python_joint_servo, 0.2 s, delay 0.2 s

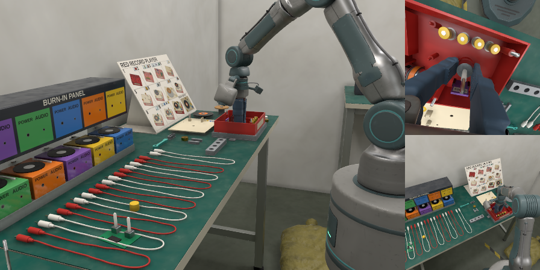R joints 32 28 100 2 54 -29, 490 -278 36, -1 5 -100, 8 100 5, 30. Torso joints 18. Base. Camera 272 995 382, 26 -92 -29, -96 -27 -1
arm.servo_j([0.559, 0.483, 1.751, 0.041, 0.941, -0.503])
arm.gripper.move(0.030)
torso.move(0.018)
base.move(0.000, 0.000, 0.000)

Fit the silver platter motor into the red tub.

arm.servo_j([0.561, 0.484, 1.751, 0.041, 0.938, -0.505])
arm.gripper.move(0.040)
